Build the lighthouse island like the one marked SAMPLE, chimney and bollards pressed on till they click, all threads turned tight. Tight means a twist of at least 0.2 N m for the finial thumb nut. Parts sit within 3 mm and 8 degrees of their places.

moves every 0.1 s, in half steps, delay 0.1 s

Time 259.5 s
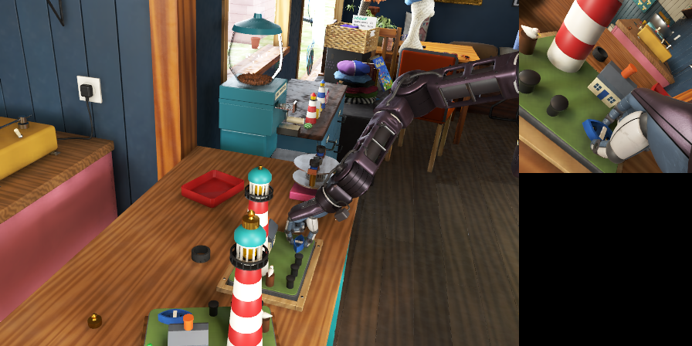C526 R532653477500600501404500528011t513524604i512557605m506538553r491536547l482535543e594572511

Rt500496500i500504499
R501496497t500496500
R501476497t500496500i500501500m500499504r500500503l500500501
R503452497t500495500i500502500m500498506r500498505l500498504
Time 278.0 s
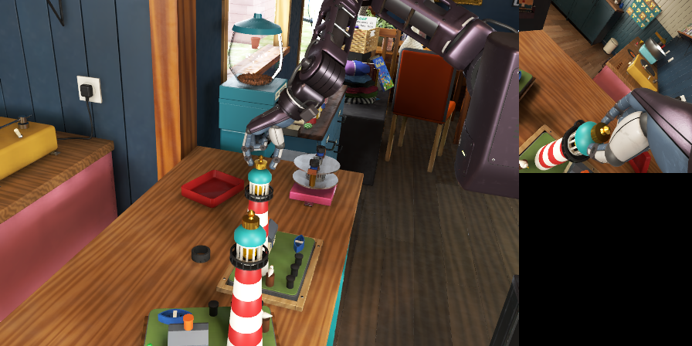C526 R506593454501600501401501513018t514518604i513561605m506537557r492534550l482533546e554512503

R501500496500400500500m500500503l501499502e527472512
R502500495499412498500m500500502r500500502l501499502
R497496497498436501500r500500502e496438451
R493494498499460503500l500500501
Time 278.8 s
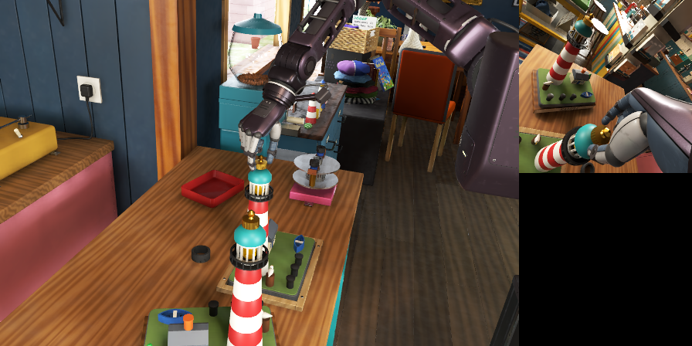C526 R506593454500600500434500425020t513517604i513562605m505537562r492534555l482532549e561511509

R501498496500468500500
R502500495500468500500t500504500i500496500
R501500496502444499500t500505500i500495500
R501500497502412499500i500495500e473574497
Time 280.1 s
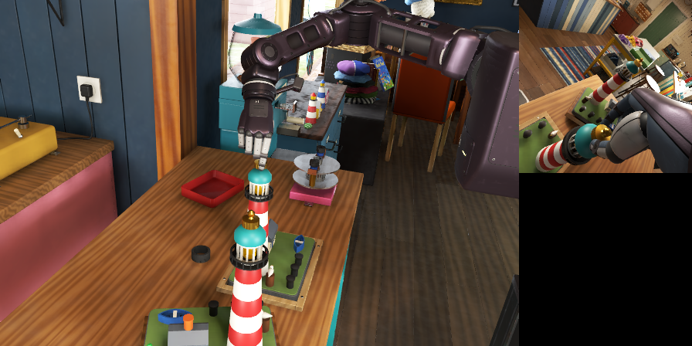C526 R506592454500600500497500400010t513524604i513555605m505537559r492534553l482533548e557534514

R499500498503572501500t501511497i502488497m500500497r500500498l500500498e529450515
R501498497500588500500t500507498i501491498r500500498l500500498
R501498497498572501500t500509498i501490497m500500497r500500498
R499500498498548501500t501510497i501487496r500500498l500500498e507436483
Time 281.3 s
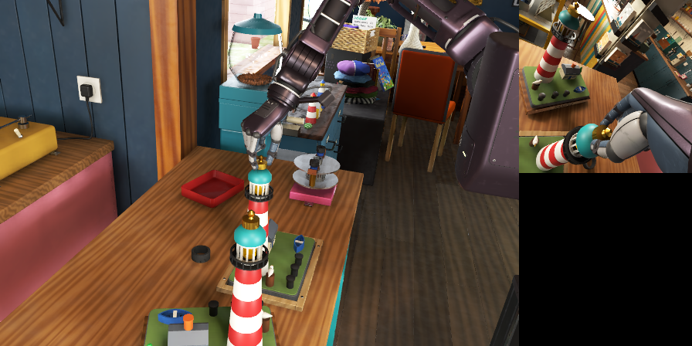C526 R507593454501600501418501443010t512524604i513556606m505538553r492535548l482535543e560507506

R499498503499590503500t501508498i501488497r499501499
R500500500501608502500t499510497i501486496l500501499e457514462
R500500500501624502500t499511497i502485496m500500499e441494427
R503500501500630500500t499512496i503484495e437470393
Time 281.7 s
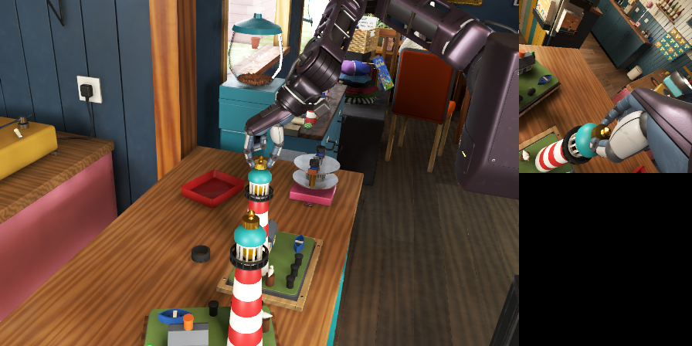C526 R506593454500600500401500510009t515525604i513556605m505538553r491536547l482535543e553515503

R504500501500630500500i502485495e446458375
R504500501502628499500t499511497i501487496e460454366
R505498502502628499500t499513496i501486495e469468373
R506498500503628501500i501487496e473494399
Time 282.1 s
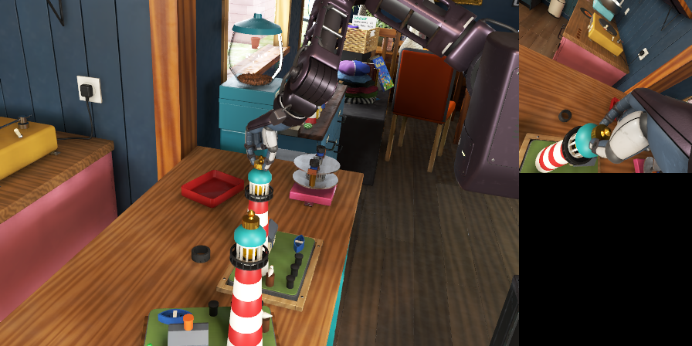C526 R505593454500600500436500577010t515524604i514555605m505538552r491536547l482536543e546508484

R506498500500598500500t499506498i500494498e480510437
Rt500499500i500501500
R508498499500484500500t500498500i500502500
R508500497500424500500t500496500i500504500
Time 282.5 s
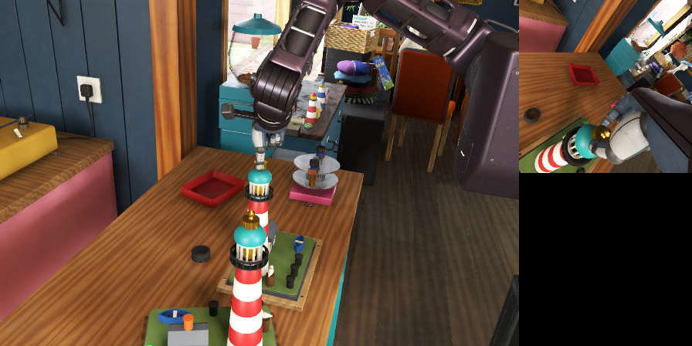C526 R505593454499600501497499600011t515523604i513555605m505538552r491536547l482536543e542508470

R506500498499388498500i500504500e525480561
R504500499499372498500e530494593
R501500497499372498500t499498500i500502500m500499504r500499504l500499503e533528626
R501500497499372498500i500502500m500500505r500499503l501498504e543542635
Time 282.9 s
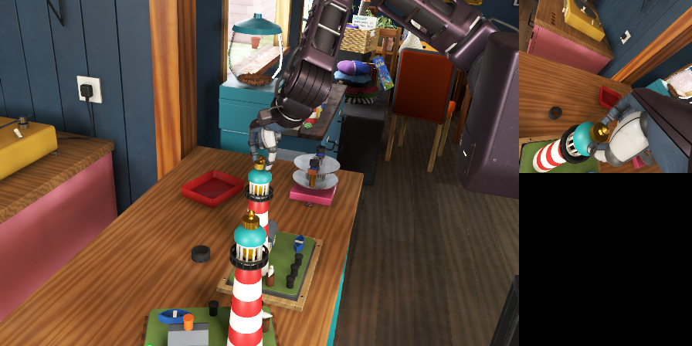C526 R506593454500600501436499577017t515519604i513560605m505538552r491536547l482536543e547505481

R499500498500374500500t498498500m500501506r500498505l501497504e554556638
R501500497500372500500m500500505r500500503l500499503
R501500497498382501500m500499504r500501503l500500503
R501498497498394501500i499500500m500499503r500500502
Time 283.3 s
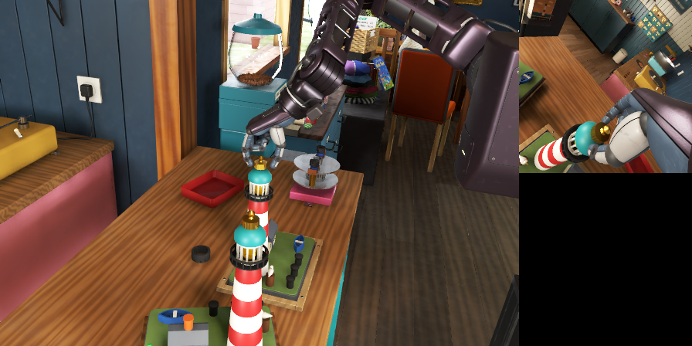C526 R506593454500600501400500500020t513517604i513561605m505537559r491534552l482533547e556513506

R502500495499404498500r500500502
R501498496499428498500m500500501e498436452
R493494498499454503500r500500501l501500501
R493496498499468504500r500499501e503510509
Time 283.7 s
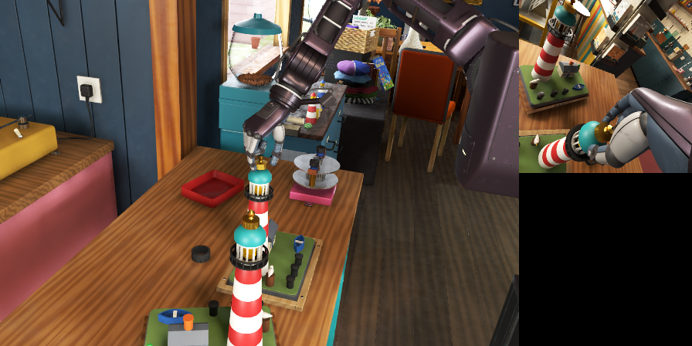C526 R507593454501600501421502439020t513517604i512562605m505536562r491535554l482533549e560506505

R500500500501470502500
R503500501500468500500
R503498501500468500500
R501500497500470500500
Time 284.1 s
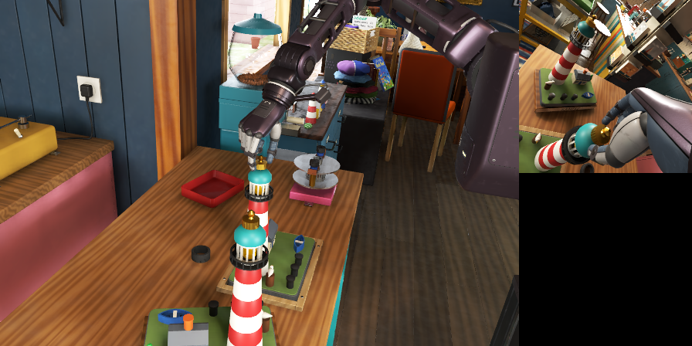C526 R506593454499600501436500423020t513517604i512562605m505536562r491534555l482533550e561514511

R502500493500470500500
R501500496500458500500t500504500i500495500
R501500497502428499500e482564504
R502500499500410500500t500504500i500495500
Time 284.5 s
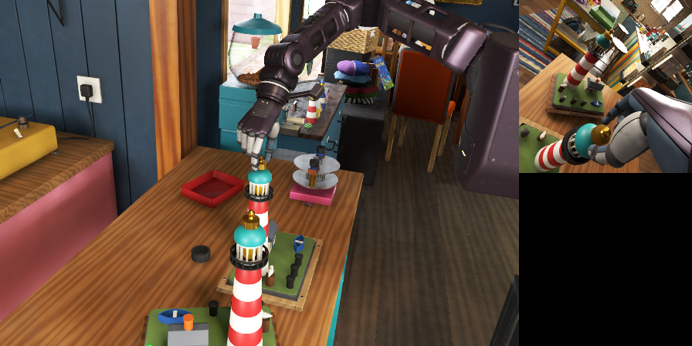C526 R506593454499600501456500410018t513517604i512561605m505536562r491534555l482533550e561525516

R501498496498434501500t500503500i500495500
Rt500503500i501500500
hold
Ri501496499
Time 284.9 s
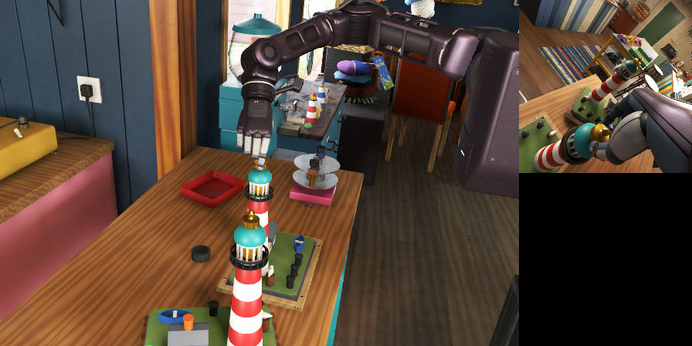C526 R506593454499600500497500400013t513521604i513557605m505536562r491534555l482533550e557534514

Rt501507499i501489498m500500499r500500499l500500499
R501500497502528499500m500500497r500500497l500500498
R499502498502572499500t500505499i500493499e529450515
R502500499500588500500t500507498i500493498m500500497l500500498
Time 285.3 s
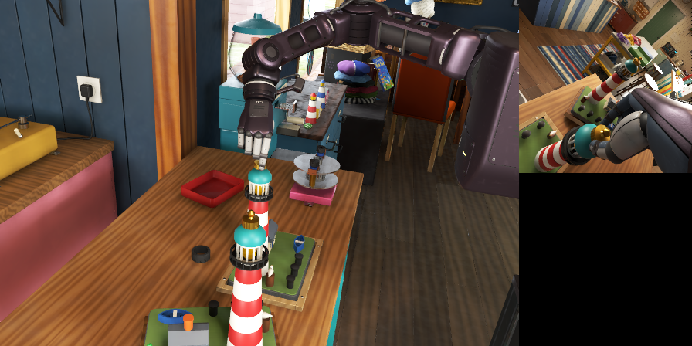C526 R506593454500600500491500400011t513522604i513555605m505536561r491534554l482533549e558533515

R504498499498570501500t501508498i501491498m500500497r500500498l501500498
R501500497498546501500t502509498i502488497r500500498
R499500498501536502500t503509498i502486496m500500497r500500498l501500498e500440475
R501500497501534502500t502508498i501489497r500500498l500500498
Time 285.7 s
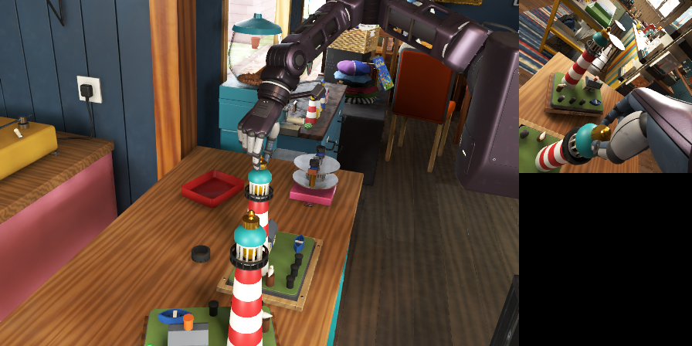C526 R506593454500600500443500418010t512523604i513555606m506537557r492534551l483533546e561518514

R501500497502532499500t501504499i500493498m500500498r500500498
R502500499500534500500m500501498r500501498e488424436
R504500499499534498500m500501499l500501499e494454458
R508500497499544498500t501506499i501492498
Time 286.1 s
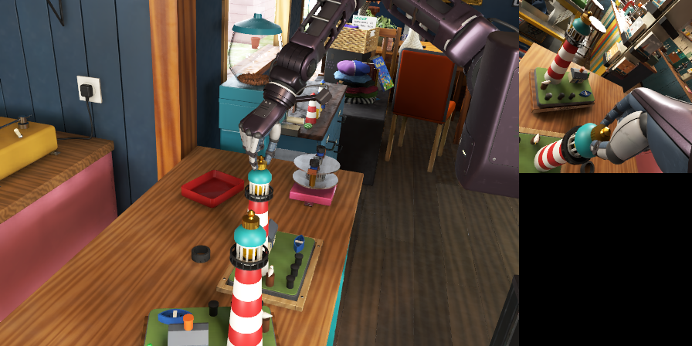C526 R506593454499600501428500431011t512523604i513555605m506537554r492534549l482533545e560507506

R504500499500562500500t502507498i502489497r500501499e506560549
R499498504501576502500t502508498i502488497m500500499l500501499
R499498503501588502500t501508498i502486496r500501499
R500498500501606502500t500509498i502484495e460522471
